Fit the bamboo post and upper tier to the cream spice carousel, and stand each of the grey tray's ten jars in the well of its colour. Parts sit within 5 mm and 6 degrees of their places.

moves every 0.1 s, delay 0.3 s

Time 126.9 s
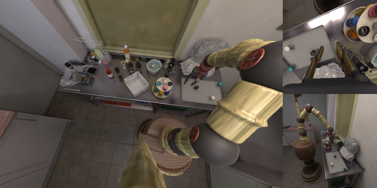C569 R604682351499600500410500545047e569539282

R546527506501509498500
R545528506501506498500
R539527506500504499500
R533525505
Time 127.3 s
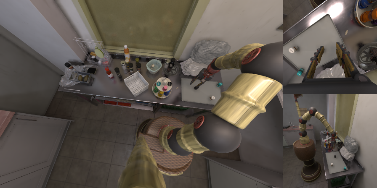C569 R624693354499600500419499559047e581549291

R523519503
R512514501
R504507500
hold
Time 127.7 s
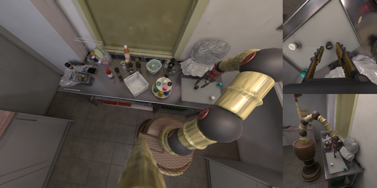C569 R640705357499600499422500563047e593560298

hold
hold
hold
hold
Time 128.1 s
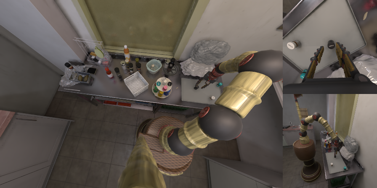C569 R642708357500600500422500563047e596563300

hold
R497498500
hold
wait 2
R497503500
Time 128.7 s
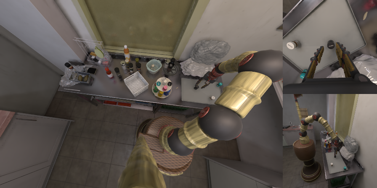C569 R642708357500600500422500563047e596563300

R496509501
R495516501
R497520501
R498518499
R499512499
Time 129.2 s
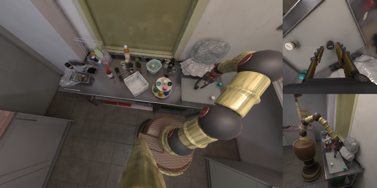C569 R641710358500600500422500563047e596565301

R499505499
hold
hold
hold
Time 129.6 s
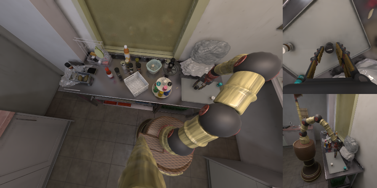C569 R641718358500600499422500563047e598569303

hold
R499498499500500500479
hold
hold
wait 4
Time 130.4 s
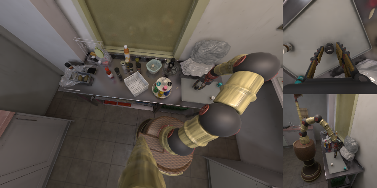C569 R641718358500600500422500563047e598570304

hold
hold
hold
R498495500
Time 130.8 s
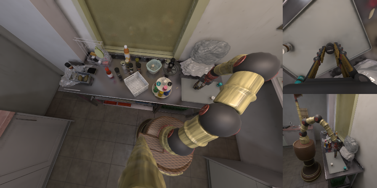C569 R641718358500600500422500563032e598570304

R496490500
R489483499
R478477497500501500500
R466471497500503500500
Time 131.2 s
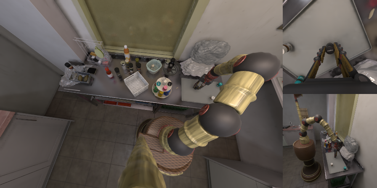C569 R640718358500600500422500563032e598569303

R458468497500507500500
R454468497500511500500
R453469497500516501500
R454471497500519501500
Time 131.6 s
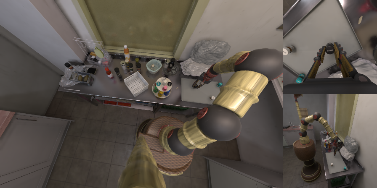C569 R632710357501600500423500564032e591561300

R455472497499519501500
R454472497499519501500
R454472497500520501500
R454473497500520501500
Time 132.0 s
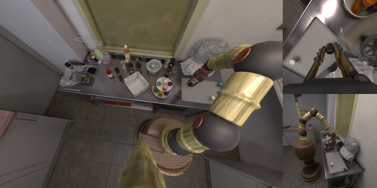C569 R613697357501600501439500579032e578550294

R453474497500519501500
R452475497500518501500
R450477496500516501500
R452482496500512501500
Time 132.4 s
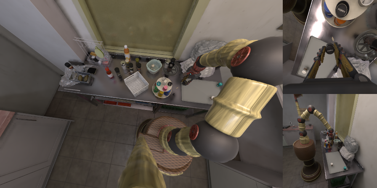C569 R593686356501600500464500593032e566542286

R457489496499506501500
R468498498
R483505499500501501500
R494507499
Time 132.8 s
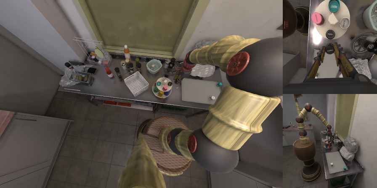C569 R573677354502600501486500599032e556536278

hold
hold
hold
hold
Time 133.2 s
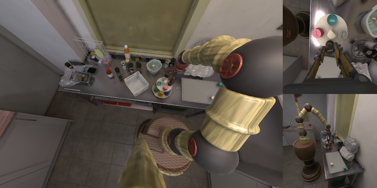C569 R564678354501600500488500599032e553536279

hold
hold
hold
hold
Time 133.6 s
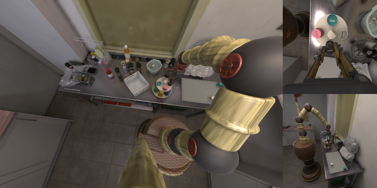C569 R563678354501600500488500599032e553536279

R502499498
R503499498
hold
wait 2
R500499499
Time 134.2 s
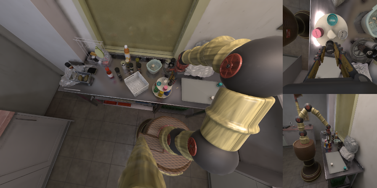C569 R564678354501600500488500599032e553536279

R501501499
R501503498
R501504498
R501505498
R501505499
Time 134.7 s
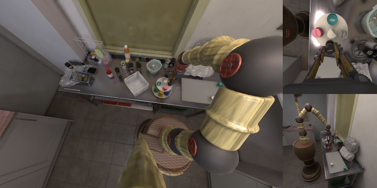C569 R564679354501600500488500599032e553536279

R501504499
R501503499
R501504499
R501504499
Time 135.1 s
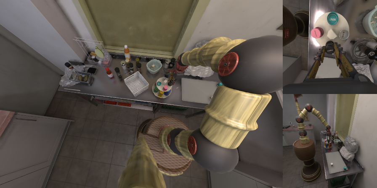C569 R564682354501600500488500599032e554537281

hold
hold
hold
R500498498500500500515
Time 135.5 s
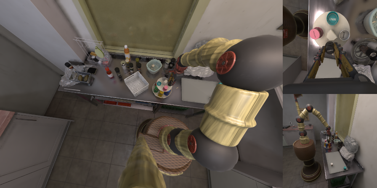C569 R564684354501600500488500599032e554538282

hold
hold
hold
R501498499
hold
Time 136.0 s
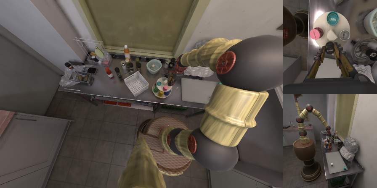C569 R564684354501600500488500599032e554538282

hold
hold
R501497499
R501492499
